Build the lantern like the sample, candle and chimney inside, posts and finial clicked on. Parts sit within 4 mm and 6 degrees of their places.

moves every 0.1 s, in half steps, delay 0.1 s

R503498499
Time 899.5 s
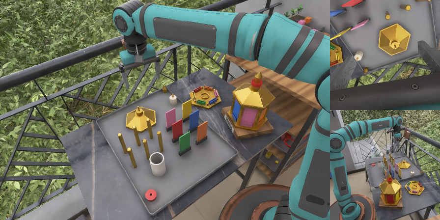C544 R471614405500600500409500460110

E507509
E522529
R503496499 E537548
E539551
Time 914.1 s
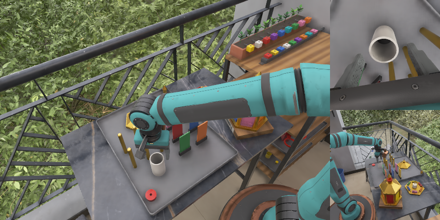C544 R480662355500600500401500511076

R504524500
R504534498
R504534498
R504524498
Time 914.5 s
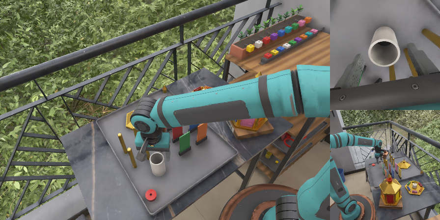C544 R480666355500600500401500511076

hold
hold
R502498500500500500474
R502498500
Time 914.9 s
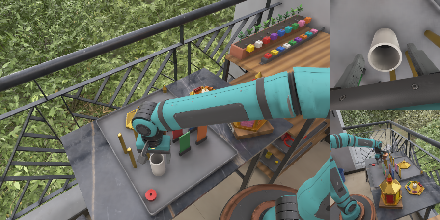C544 R480668354500600500401500511066

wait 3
R502498500500500500497
hold
hold
R502474500500500500494
R502448500
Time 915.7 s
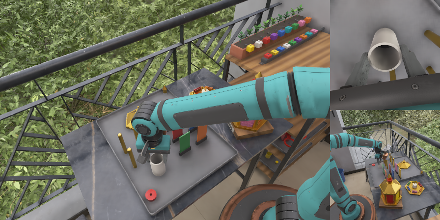C544 R480668355501600500401501511052

R502412502
R506386503
R507374507
R512376513
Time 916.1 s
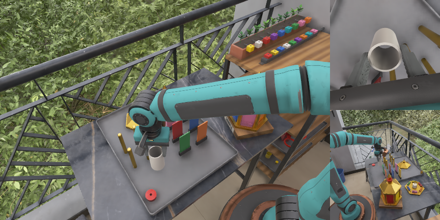C544 R480653355500600500401500511052

R514382521
R521390530
R527396539
R532404549
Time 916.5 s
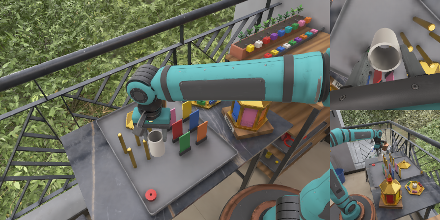C544 R482637359500600500401500511052

R535416557
R539426564
R544438572
R549448579
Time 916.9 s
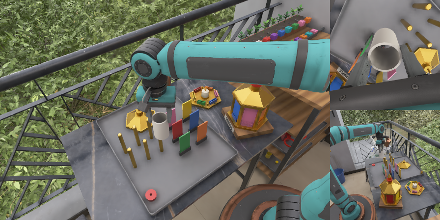C544 R488623369500600500401500511052

R554460587
R557470594
R562480602
R566488607
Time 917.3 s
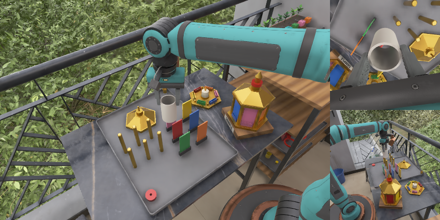C544 R496618383500600500401500511052

R567498609
R567506611
R569514615
R574520622
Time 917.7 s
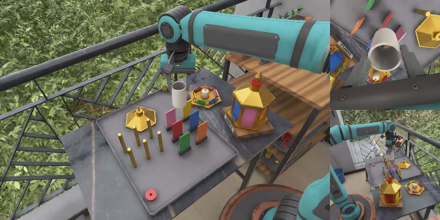C544 R505618399500600500401500511052

R577526626
R577530628
R577534628
R577536628
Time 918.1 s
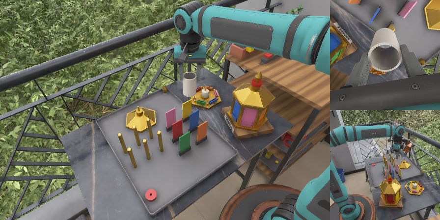C544 R518623421500600500401500511052

R577540628
R577542626
R572548623
R569552617
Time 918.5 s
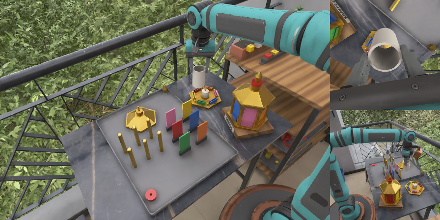C544 R530630441500600500401500511052

R562556604
R552558587
R537562560
R522572538
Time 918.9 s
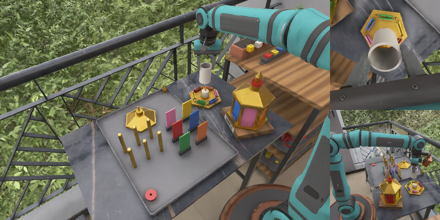C544 R538639456500600500401500511052

R512590517
R505608508
R502604502
R500586500
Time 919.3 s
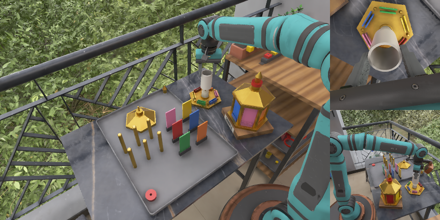C544 R540654458501600500401501511052

R502554498
hold
hold
R500500498
